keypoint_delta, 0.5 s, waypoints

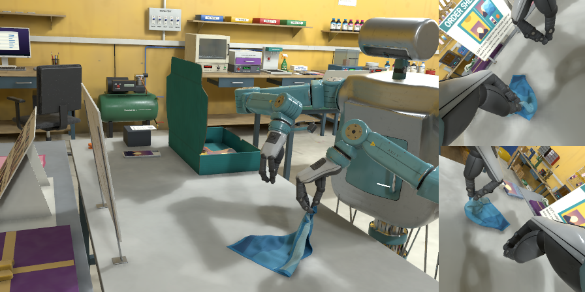R 172 427 1202, 3 100 4, -58 5 -81, 0, tips 13 38 124, 22 47 124, 4 49 125. L 257 445 1054, 5 100 1, 100 -5 9, 0, tips 16 -36 125, 22 -49 125, 4 -47 126. Base. Camera 568, 1 27 96, 100 -5 0

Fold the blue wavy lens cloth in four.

R487509478521499532473501458t501478500i501530502m500525501 L525509480502500504502500499t501485495i499508496m501504497
